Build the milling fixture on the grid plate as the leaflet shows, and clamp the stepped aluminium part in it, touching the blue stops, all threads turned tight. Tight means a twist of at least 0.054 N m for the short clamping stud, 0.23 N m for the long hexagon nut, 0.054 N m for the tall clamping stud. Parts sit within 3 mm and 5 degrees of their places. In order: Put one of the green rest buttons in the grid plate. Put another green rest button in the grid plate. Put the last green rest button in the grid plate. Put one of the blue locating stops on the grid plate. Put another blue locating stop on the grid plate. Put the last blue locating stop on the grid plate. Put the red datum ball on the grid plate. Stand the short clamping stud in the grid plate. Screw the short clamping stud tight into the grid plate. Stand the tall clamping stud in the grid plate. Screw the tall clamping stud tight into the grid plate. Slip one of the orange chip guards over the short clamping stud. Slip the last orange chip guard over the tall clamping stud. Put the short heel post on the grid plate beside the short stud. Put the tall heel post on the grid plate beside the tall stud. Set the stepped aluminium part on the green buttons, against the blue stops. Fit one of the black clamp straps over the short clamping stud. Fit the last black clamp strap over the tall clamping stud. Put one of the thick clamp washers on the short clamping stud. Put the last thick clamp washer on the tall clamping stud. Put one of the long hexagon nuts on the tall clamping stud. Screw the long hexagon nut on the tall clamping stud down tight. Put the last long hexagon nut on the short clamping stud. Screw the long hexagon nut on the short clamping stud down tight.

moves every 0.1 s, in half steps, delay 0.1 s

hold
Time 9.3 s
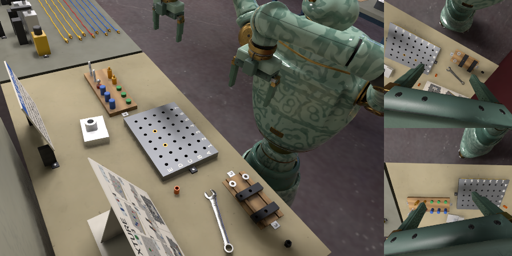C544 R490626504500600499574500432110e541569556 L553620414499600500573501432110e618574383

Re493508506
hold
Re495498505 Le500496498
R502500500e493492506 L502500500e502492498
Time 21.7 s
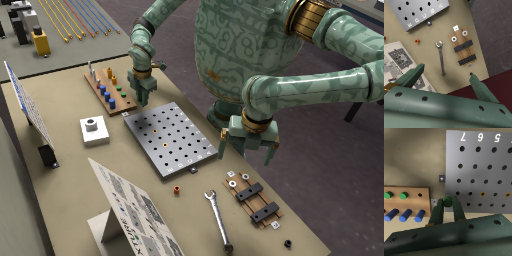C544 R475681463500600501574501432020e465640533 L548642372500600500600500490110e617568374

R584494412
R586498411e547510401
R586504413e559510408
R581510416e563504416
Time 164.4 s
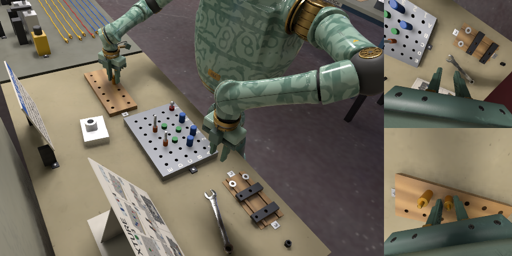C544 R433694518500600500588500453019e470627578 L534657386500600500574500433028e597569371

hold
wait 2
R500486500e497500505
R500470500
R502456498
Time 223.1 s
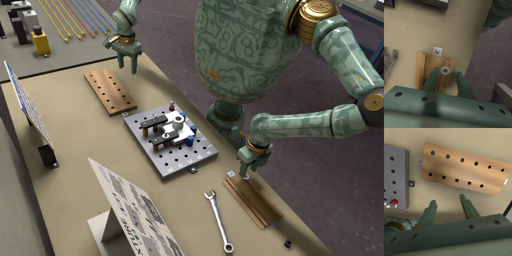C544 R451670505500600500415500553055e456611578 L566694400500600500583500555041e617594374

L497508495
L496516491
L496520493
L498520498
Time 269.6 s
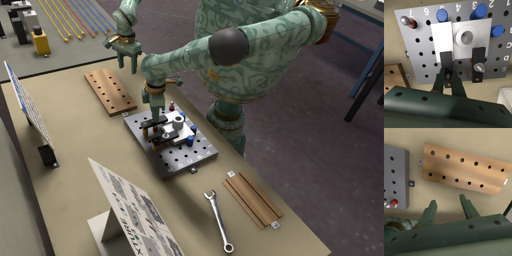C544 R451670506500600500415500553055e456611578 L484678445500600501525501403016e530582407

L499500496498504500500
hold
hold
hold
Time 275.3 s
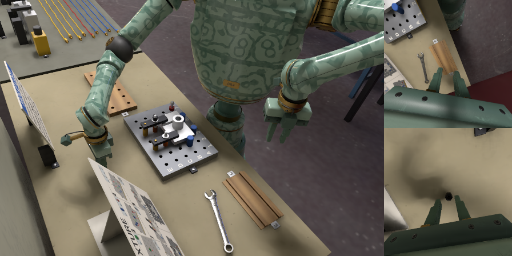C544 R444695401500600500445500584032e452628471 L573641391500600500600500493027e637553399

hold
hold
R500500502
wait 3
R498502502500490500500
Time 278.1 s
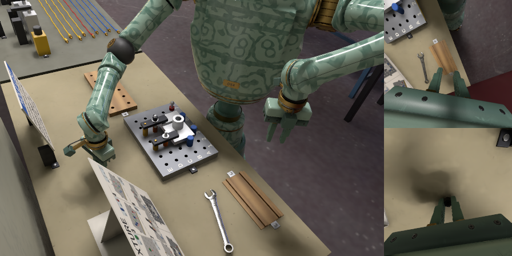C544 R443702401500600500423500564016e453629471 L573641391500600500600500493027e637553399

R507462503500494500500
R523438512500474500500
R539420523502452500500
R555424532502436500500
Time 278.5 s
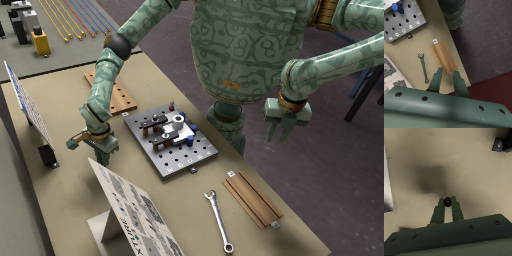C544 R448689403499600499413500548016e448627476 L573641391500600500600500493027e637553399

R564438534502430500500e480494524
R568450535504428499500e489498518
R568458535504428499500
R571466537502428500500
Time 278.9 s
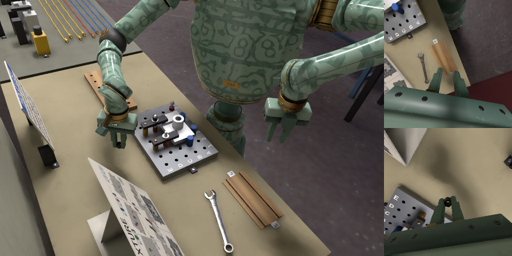C544 R464676412499600499400499490016e444625481 L573641391500600500600500493027e637553399

R573470538502428500500
R577472539502428500500
R584476540502430500500
R593482544502434500500
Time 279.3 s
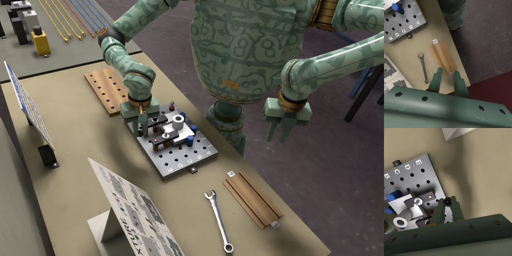C544 R479671419499600499416499446016e444625482 L573641391500600500600500493027e637553399

R595490548502444498500
R575506538502466498500e523522493
R550522525e524528499
R525528513e519522504
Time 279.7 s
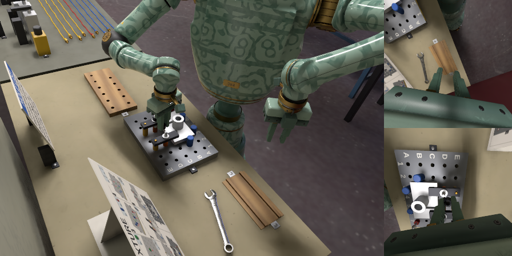C544 R495672427500600500433500426016e448629480 L573641391500600500600500493027e637553399

R509526504e512516508
R502516500500500500500e507510507
hold
hold
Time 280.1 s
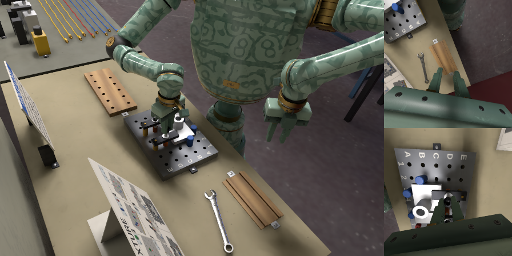C544 R496676427500600500433500426016e449632481 L573641391500600500600500493027e637553399

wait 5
R500500500
R500504500
R500508502
R502510502
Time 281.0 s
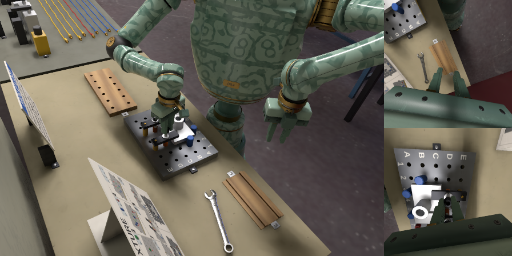C544 R496677427500600500433500426016e450632482 L573641391500600500600500493027e637553399

R502508500
R500508500
hold
hold
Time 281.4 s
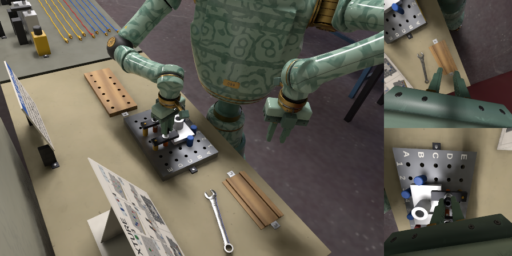C544 R496677427500600500433500426016e450632482 L573641391500600500600500493027e637553399

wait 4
R500506500
hold
R498504502
R500504502
R502506502
hold
R502504500
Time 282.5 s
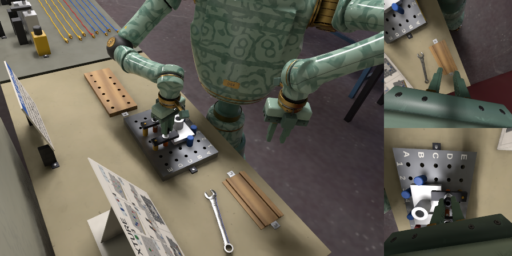C544 R496677427500600500433500426016e450632482 L573641391500600500600500493027e637553399

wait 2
R502504498
R500504498
R498506498
R496504499
R496504501
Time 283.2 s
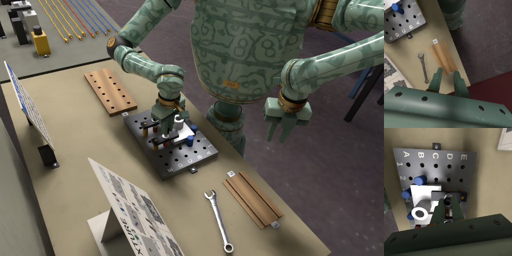C544 R496677427500600500433500426016e450632482 L573641391500600500600500493027e637553399

R496504503
R495506505
R497506505
R499506506
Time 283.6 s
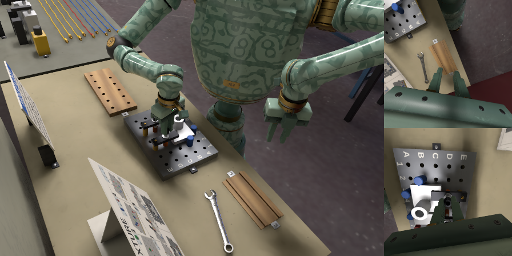C544 R496677427500600500433500426016e449632482 L573641391500600500600500493027e637553399

R500506508
R502506508
R503506505
R505506505
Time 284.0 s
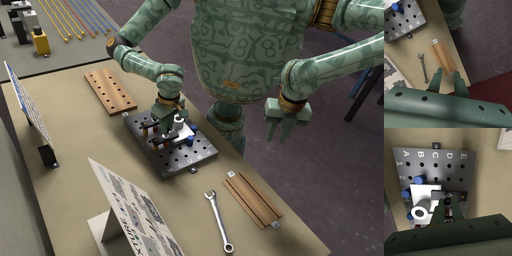C544 R496677427500600499433499426016e449632482 L573641391500600500600500493027e637553399

R507506503
R508506500
R508506500
R508504498
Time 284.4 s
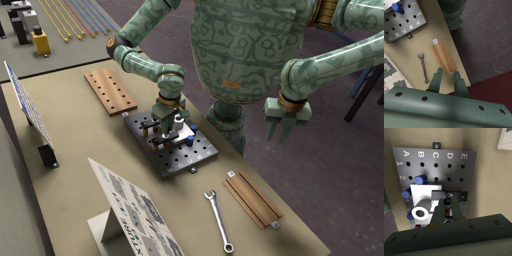C544 R496677427499600500433499426016e450632482 L573641391500600500600500493027e637553399

R505504495
hold
R499504494
R495504495
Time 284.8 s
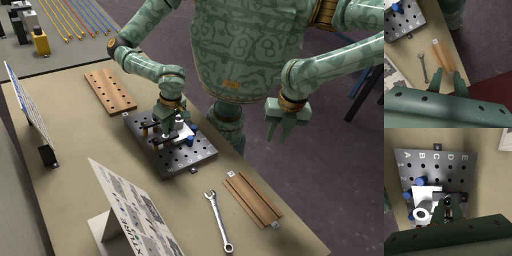C544 R497677427500600500433500426016e450632481 L573641391500600500600500493027e637553399

hold
R493504497
R492506500
R490506500
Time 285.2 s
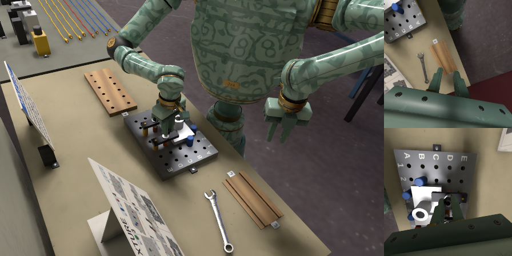C544 R496677426501600500433500426016e450632481 L573641391500600500600500493027e637553399

R490504502
R493506504
R495506505
R495506507
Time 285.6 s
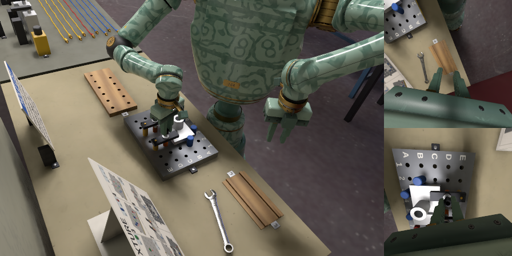C544 R495677426501600500433500426016e449632482 L573641391500600500600500493027e637553399

R495506507
R498506509
R500506508
R502506508
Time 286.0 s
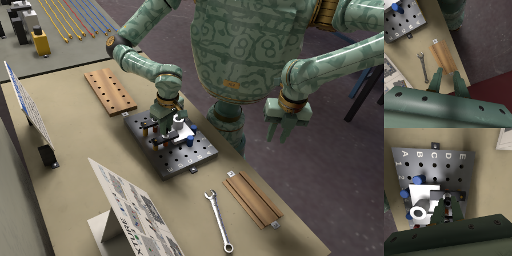C544 R495677427500600499433500426016e449632483 L573641391500600500600500493027e637553399

R502506508
R503504505
R502502502
hold
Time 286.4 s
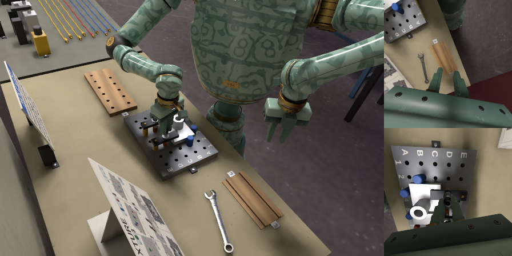C544 R495678428500600500433500426016e449632483 L573641391500600500600500493027e637553399

R502504500498500498500
R502506500
R500506502
R500504502
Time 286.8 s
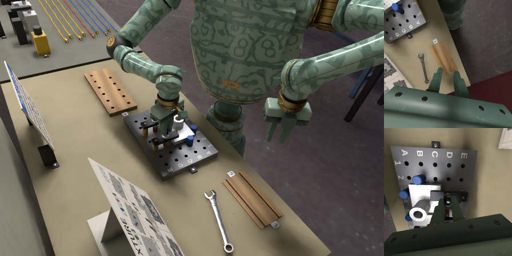C544 R495679428500600499433499426016e450633484 L573641391500600500600500493027e637553399

R500506500
R500506500498500498500
R500506500
R502506502
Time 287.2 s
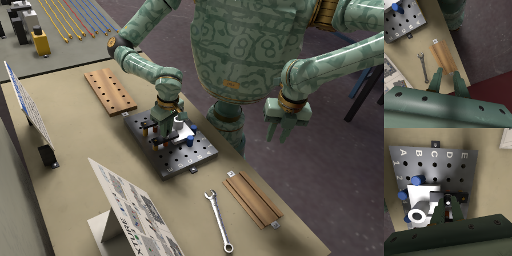C544 R495681428501600498433499426016e450634485 L573641391500600500600500493027e637553399

R502506500
hold
R502508500
R500508500500500498500
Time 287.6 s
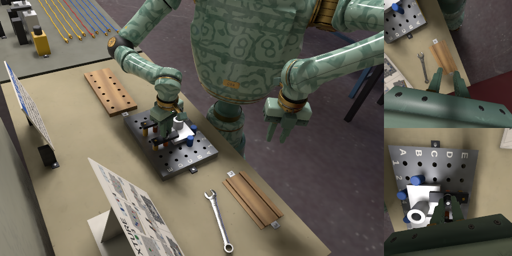C544 R495681428501600498433499426016e450633485 L573641391500600500600500493027e637553399

R500506500
R500506502502500500500
hold
R500500500500500500500
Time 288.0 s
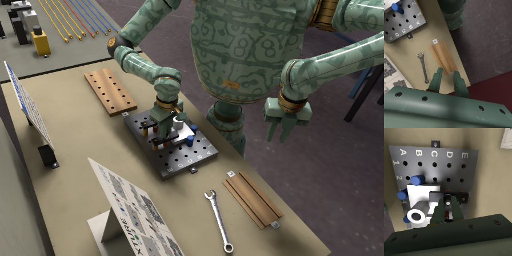C544 R495681428502600499433500425016e450633484 L573641391500600500600500493027e637553399

hold
hold
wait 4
R500500500498508500500
R500500500498546500500
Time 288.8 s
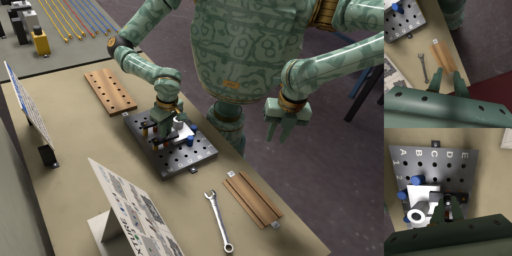C544 R495681428502600499433500426016e450633485 L573641391500600500600500493027e637553399

R500500500500586500500
R500500500500604500500e504504501
R500500500498608500500
R498500500498610500500
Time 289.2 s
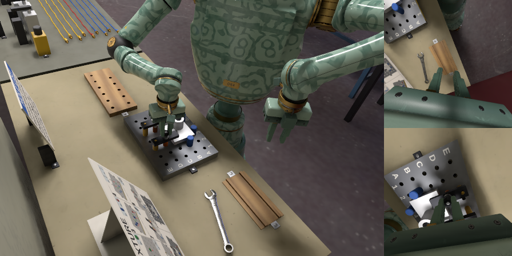C544 R495681428500600498402500481016e450634485 L573641391500600500600500493027e637553399

R498500500498608498500e504504501
R498500500498608500500
R498500500498608500500
R498500500498608498500
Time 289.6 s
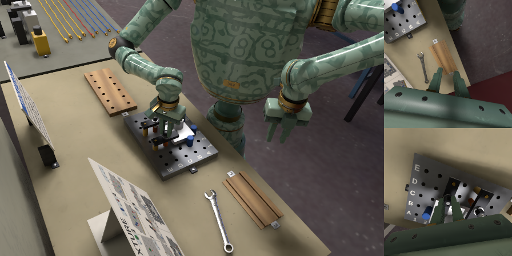C544 R495681428499600499420500559016e451634484 L573641391500600500600500493027e637553399

R498500500498610500500e506504499
R498500500500610500500
R498500500498608498500
R498500500498608500500
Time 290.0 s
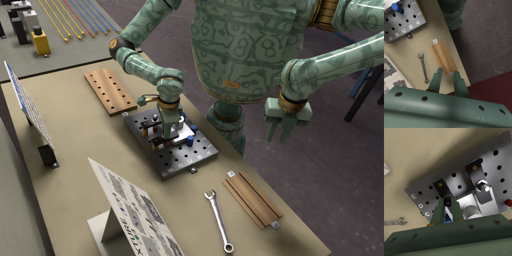C544 R495681428498600500489500599016e451634484 L573641391500600500600500493027e637553399

R498500500498608500500e504504499
R498500500498610498500
R498500500498610498500
R500500500498608500500
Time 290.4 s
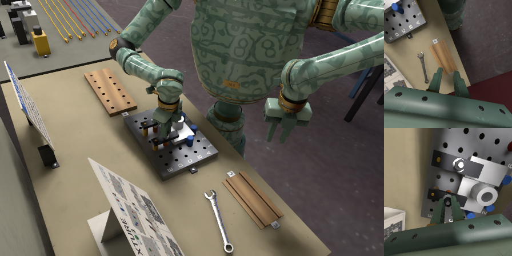C544 R495681428499600501566500575016e451634483 L573641391500600500600500493027e637553399

R500500500498608500500e502502502
R500500500498608498500
R500500500498608498500
R500500500498608500500e499502504
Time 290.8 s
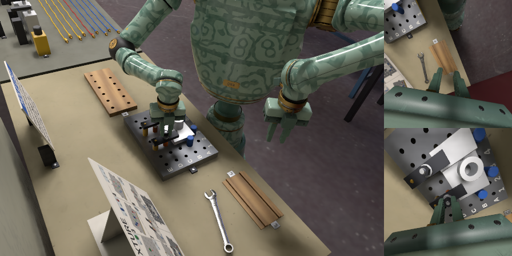C544 R495681428500600502600500492016e451634483 L573641391500600500600500493027e637553399

R500500500498610500500
R500500500498610498500
R500500500498608498500e500504508
R500500500498608500500
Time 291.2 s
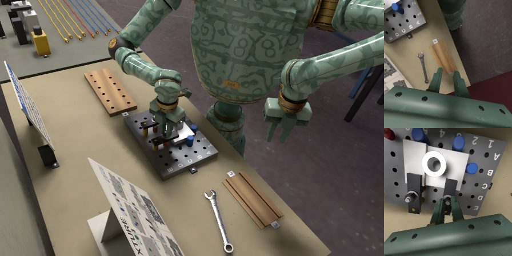C544 R495681428502600502569500428016e451634484 L573641391500600500600500493027e637553399

R500500500498602500500
R500500500498562500500
R500500500498522500511
R500500500498506500500
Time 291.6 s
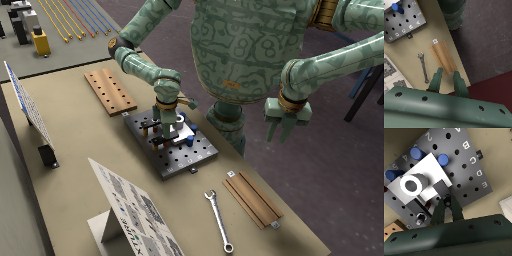C544 R495681428502600501518501402016e450634484 L573641391500600500600500493027e637553399

R500500500498494500500
R500500500500452500500e505504503
R500500502500408502500
R500498502500388502500
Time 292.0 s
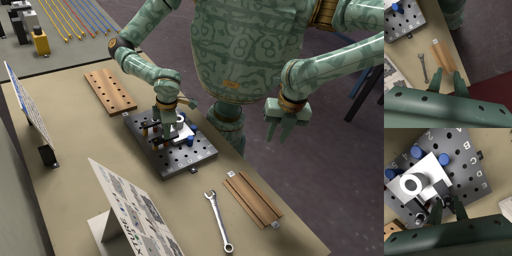C544 R495681428502600501540500408027e451634484 L573641391500600500600500493027e637553399

R500498500500384500500e502500498
R500500500500384500500
R500500502500382502500
R498498500500382502500e501502496
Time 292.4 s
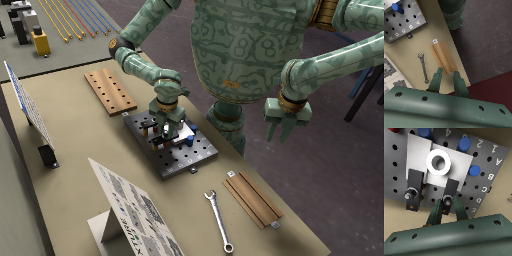C544 R495681428500600501599500484027e451634484 L573641391500600500600500493027e637553399

R498500500502384502500
R500500502502384502500
R500498500500384502500e502502502
R500500500500384500500
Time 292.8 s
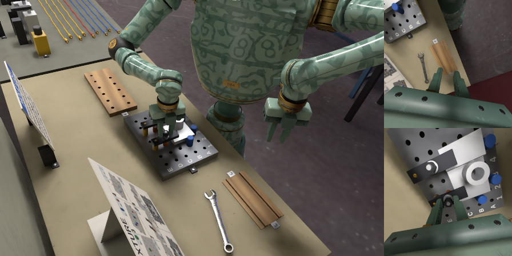C544 R495681428499600502582500557027e451634483 L573641391500600500600500493027e637553399

R500500500500384500500
R500500500500384502500e501502504
R500500500500384502500
R500498500500384502500e501502504
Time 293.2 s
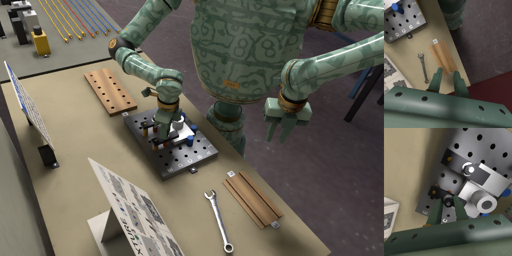C544 R495681428498600500497500600027e451634484 L573641391500600500600500493027e637553399

R500498500500384502500
R502500500500384500500
R500500500500384500500e497500505
R500500502500384502500
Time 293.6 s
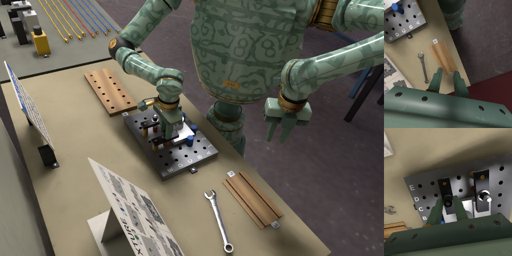C544 R495681427499600498428500569027e451634484 L573641391500600500600500493027e637553399

R500498502500384502500
R500498500500384502500e498498502
R500500500500384500500
R500500502502384500500
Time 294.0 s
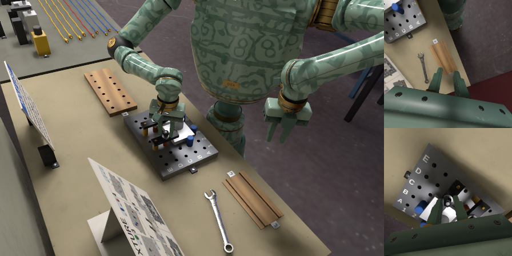C544 R495681427500600498401500488027e450633485 L573641391500600500600500493027e637553399

R500500500500392502500e498500498
R500500500500432500500
R502498502500476500481
R500498502500496500500
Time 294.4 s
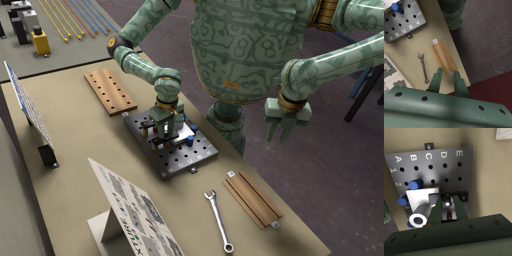C544 R495681427502600498427500432027e449633484 L573641391500600500600500493027e637553399

R500500502500498500500
hold
hold
hold
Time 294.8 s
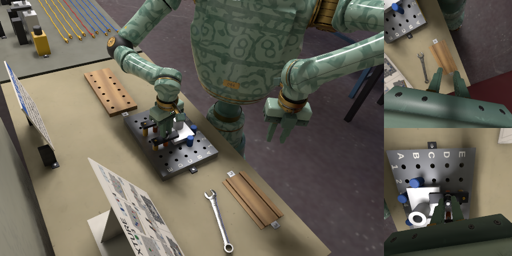C544 R495681427502600498428500431016e449633485 L573641391500600500600500493027e637553399

hold
R500500500500548500500
R500500500500598500500e504504501
R498500500500616500500
R498500500498616498500
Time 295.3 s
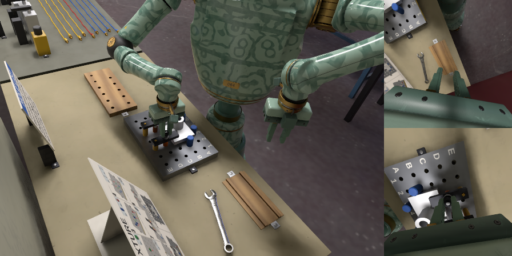C544 R495681427501600498402500482016e450634484 L573641391500600500600500493027e637553399

R498500500498616500500e504504501
R498500500500616500500
R498500500500616500500
R498500500498616500500e506504499
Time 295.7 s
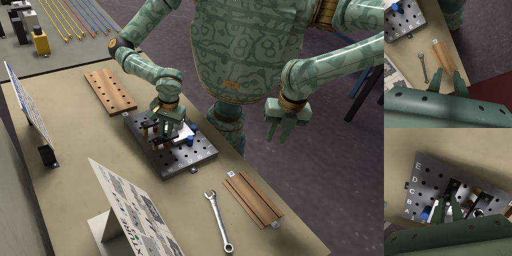C544 R495681428499600499417500556016e450634484 L573641391500600500600500493027e637553399

R498500500498616500500
R498500500498616498500
R498500500498616498500
R500500500500616500500e504504499
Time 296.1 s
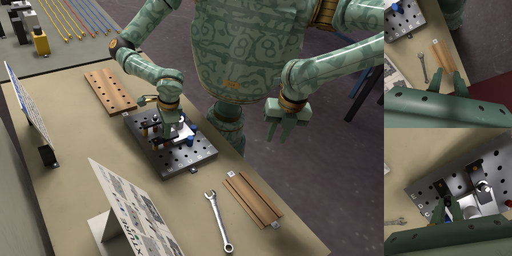C544 R495681428498600500490500600016e451634484 L573641391500600500600500493027e637553399

R500500500500618500500
R500500500498616498500
R500500500498616498500e501502504
R500500500498616500500
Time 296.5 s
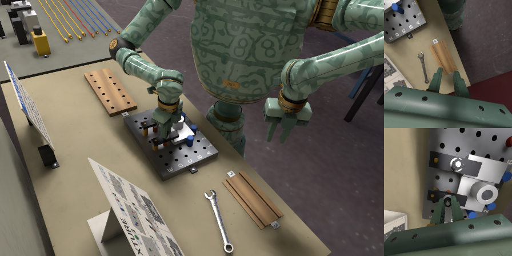C544 R495681428499600502571499570016e452634483 L573641391500600500600500493027e637553399

R500500500498616500500
R500500500498616498500e499502506
R500500500498616498500
R500500500498616500500
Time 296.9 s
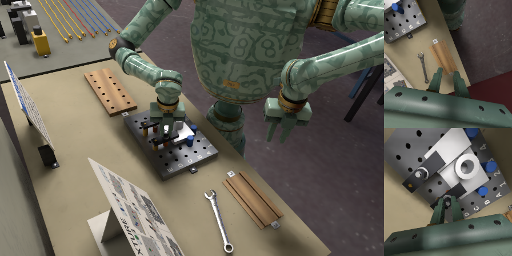C544 R495681428501600503599499490016e451634484 L573641391500600500600500493027e637553399

R500500500498616500500e499504506
R500500500498618500500
R500500500498616500500
R500500500498608500500e502504508
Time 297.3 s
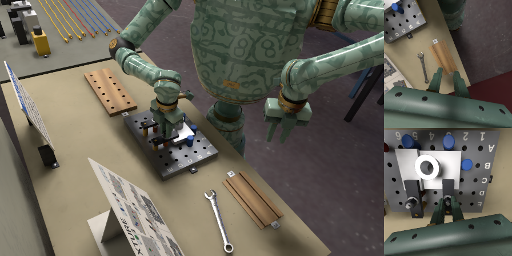C544 R495682428502600502555500416016e451634484 L573641391500600500600500493027e637553399

R500500500498568500500
R500500500498524502511
hold
R500500500498494500500
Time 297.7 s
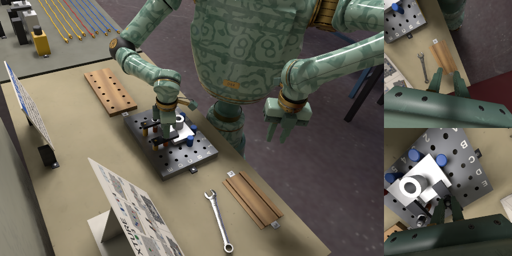C544 R495682428502600501516500401027e451635485 L573641391500600500600500493027e637553399

R500500500500452500500
R500498502500408500500
R500498502500388500500e502500498
R500500500500384502500
